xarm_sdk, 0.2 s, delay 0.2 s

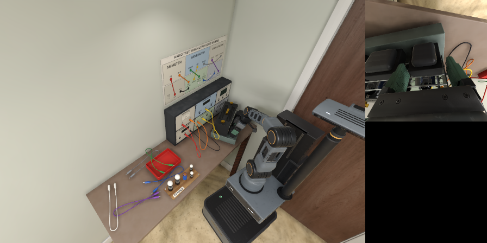R -53 -308 127, 14 -29 -95, 86 52 -3, 80. Base. Camera 767 246 1039, -40 -61 -68, -84 54 1
arm.set_servo_cartesian([-53.2, -307.9, 126.6, -178.2, 18.6, 121.8])
arm.set_gripper_position(723)
base.move(0.0, 0.0, 0.0)

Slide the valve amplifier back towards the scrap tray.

arm.set_servo_cartesian([-51.3, -311.1, 115.8, -178.2, 18.6, 121.7])
base.move(0.2, 0.0, 0.0)
